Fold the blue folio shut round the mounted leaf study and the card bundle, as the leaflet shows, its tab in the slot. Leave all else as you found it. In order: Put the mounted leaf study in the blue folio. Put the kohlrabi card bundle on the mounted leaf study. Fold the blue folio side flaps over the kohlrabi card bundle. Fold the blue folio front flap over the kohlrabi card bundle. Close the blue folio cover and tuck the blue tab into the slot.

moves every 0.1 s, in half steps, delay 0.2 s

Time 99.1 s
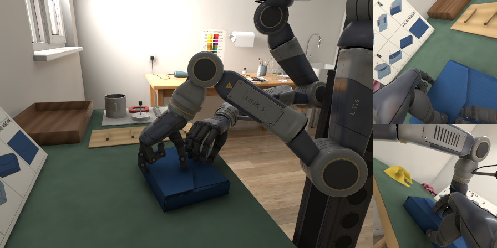C520 R515570380466578447458437435042t513520624i521576625m504577625r487577622l472579609e612544452 L489568370512599500599488500051t515499625i515410626m506456565r490458558l478459553e572556350

Li500499499m500501504r500501503l501501503
Rt501499500 L503504501t501501500i500497499m500500503r500501503
Rt500498500 L500502500499498496500m500500503r500501503l500500502
L500500500500498493500t501503500i500496500m500500505r500501505l500501504
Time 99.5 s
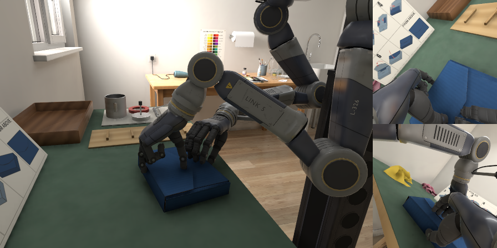C520 R515570380466578447458437435042t515519624i521576625m504577625r487577622l472579609e612544452 L489568370512599500599488500052t514500624i515409626m506456568r490459560l479460555e572556350

L497500499499500496500t501504500r500501503
L497500499501500497500r500500502
Lr500500501
hold
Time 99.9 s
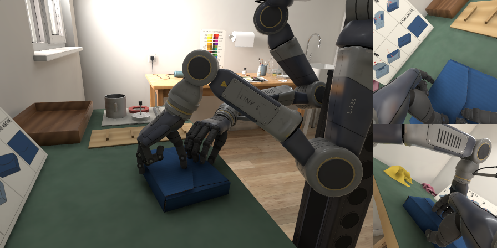C520 R514570380466578447458437435044t515518624i521576625m504577625r487577622l472579609e612544453 L489568370516599500599484501057t515502624i515404625m506457573r490460565l479461559e569555349

L503498501500500500500
hold
hold
hold
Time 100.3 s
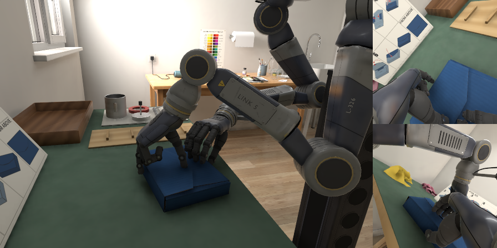C520 R515570380466578447458437435044t515518624i521576625m504577625r487577622l472579609e612544453 L489568370517599500599483501058t515503624i515404626m506456574r490460566l479461559e568555349

L501500502
hold
hold
R502500499505500497500 L500500500499500503500t501499500
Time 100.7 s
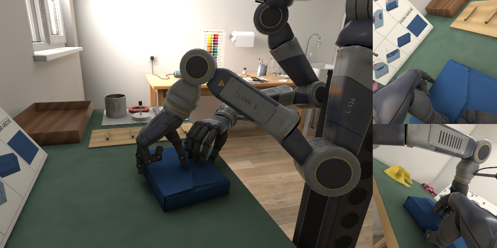C520 R515570380466578447458437435044t515518624i521576625m504577625r487577622l472579609e612544452 L489568370517599500599483501059t515504624i515404626m506456574r490460566l479461559e568555349

R501500497512500492500 L498502501499500506500
R501500497515500490500 L497504499500500507500
R501502497513500491500e488506489 L496502498500500507500
R500502500510500493500e488508500 L496502498
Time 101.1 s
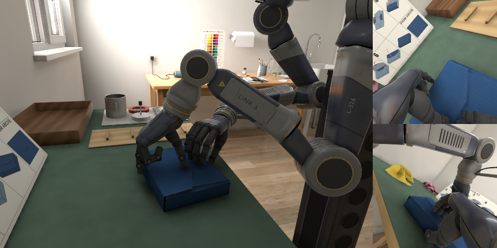C520 R515570380468581450456441432044t515518624i521576625m504577625r487577622l472579609e612544451 L488568370516599500599484501059t515504624i515404626m506456574r490460566l479461559e568555349

R501500502507500496500e492506505 L496504498501500504500t500496501
R503500501m500499500e496504505 L497504499500500507500t499494501
R503500501502500499500e499502503 L499504498
R503500501m500498500 L499504498501500504500t499491501
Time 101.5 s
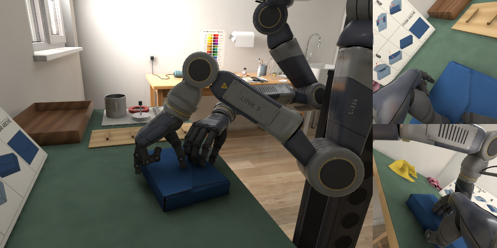C520 R515571380473586457453449428044t515518624i521576625m504577625r487577622l472579609e610545450 L487569369512599500599488501062t516507624i515404626m506456574r490460566l479461559e570555349

Lt499490501
L500504500499500503500t499489502
Rm500498500 Lt498488502
Lt498489502i500499500
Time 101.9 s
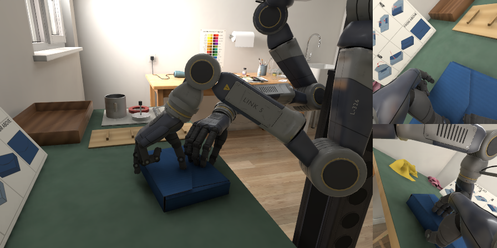C520 R515571380473587458453450427044t515518624i521576625m504577625r487577622l472579609e609545450 L487569369510599501599490501062t516507623i515404626m506456574r490460566l479461559e571555350

L496494498t498491502i500497500
Rt500499500i500501500r500501500l500501500 L491478494
R505492504t500492500i500508500m501507500r500508500l500508500 L488456493
R514482510m501509500 L493434493t501504500
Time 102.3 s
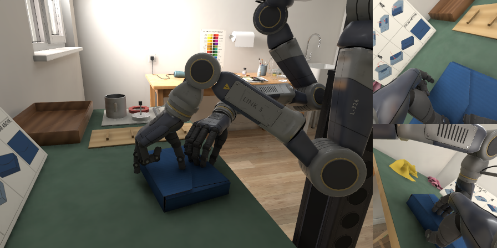C520 R515571380473587458453450427044t515518624i521576625m504577625r487577622l472579609e610545450 L487568369510599500599490501058t514503625i515402625m506456574r490460566l479461559e570555349

R516464518m500508500 L509428477t501507499
R514448529m500503500 L531438456
R504444543e500502519 L544452440
R495446558e490510521 L550462434
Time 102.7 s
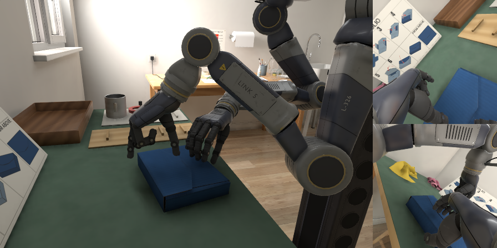C520 R517567382473587458453450427059t515511624i521584625m505584625r487584622l472586609e612544450 L486556366509600500600491501059t514502625i515401625m506456574r490460566l479461559e562553347

R488452570e487510506 L552466433
R484460575 L550468434
R484464575 L545472442
R485466572 L538478452
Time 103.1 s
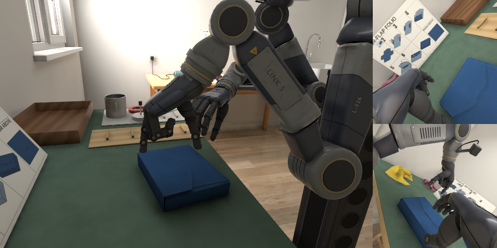C520 R516555394473587458453450427060t515510624i521584625m504585625r487585622l472587609e612544453 L496547352508600500600492501062t515505624i515401625m506456574r490460566l479461559e564553344

R488472565 L525486469
R490478554 L511494488
R492484536
L501498502
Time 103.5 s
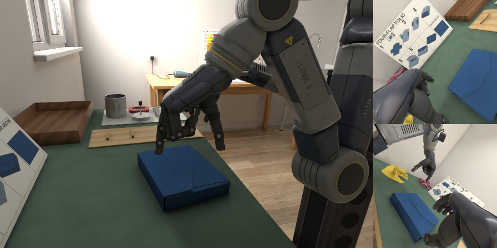C520 R513548409473587458453450427060t515510624i521584625m504585625r487585622l472587609e606547452 L504542341509600500600491501062t515505624i515401625m506456574r490460566l479461559e565553342

hold
hold
hold
hold
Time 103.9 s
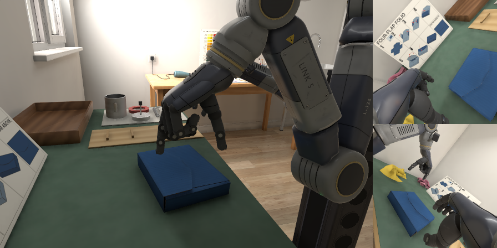C520 R512546413473587458453450427060t515510624i521584625m504585625r487585622l472587609e603549451 L504542341509600500600491501062t515505624i515401625m506456574r490460566l479461559e565553342

hold
hold
hold
hold
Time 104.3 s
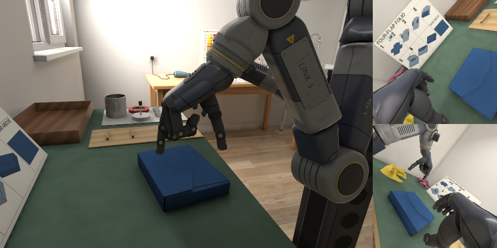C520 R512546413473587458453450427060t515510624i521584625m504585625r487585622l472587609e603549451 L504542341509600500600491501062t515505624i515401625m506456574r490460566l479461559e565553342

hold
hold
hold
hold
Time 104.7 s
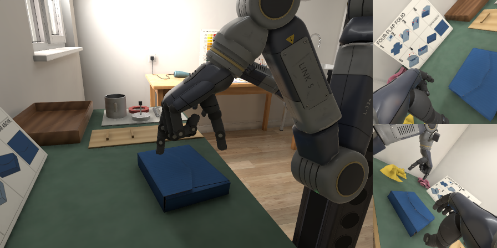C520 R512546413473587458453450427060t515510624i521584625m504585625r487585622l472587609e603549451 L504542341509600500600491501062t515505624i515401625m506456574r490460566l479461559e565553342

done
